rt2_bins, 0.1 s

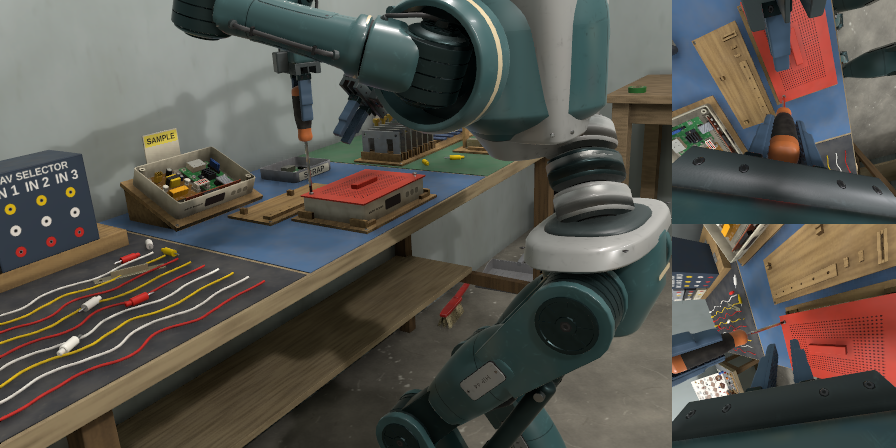R 387 -11 146, 17 65 -74, -1 -75 -66, 19. L 411 73 200, 0 0 -100, -84 55 0, 29. Base. Camera -387 975 376, 60 -73 -31, -79 -61 -8

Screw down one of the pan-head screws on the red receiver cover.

0 128 128 128 128 128 128 211 128 129 128 127 128 83 255 128 128 128
